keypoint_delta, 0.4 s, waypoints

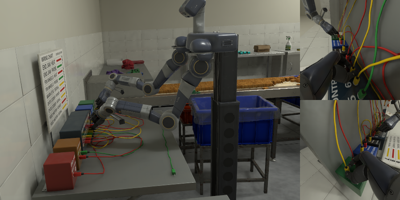R -388 529 1889, -71 69 12, 13 29 -95, 0, tips 17 37 123, 19 60 125, 7 45 63, -10 43 56, -22 42 51. L -346 530 1482, -71 71 0, 0 0 -100, 1, tips 19 -36 124, 16 -58 125, 6 -45 63, -10 -43 56, -22 -41 51. Base. Camera 589, -1 25 97, 100 5 0

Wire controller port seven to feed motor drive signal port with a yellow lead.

R493501499498496507498499498t499521491i501476490m500500500r500500500l501499500 L491500499499497500499498491t499475489i505524489m500501500r500501500l500500500 B500500500
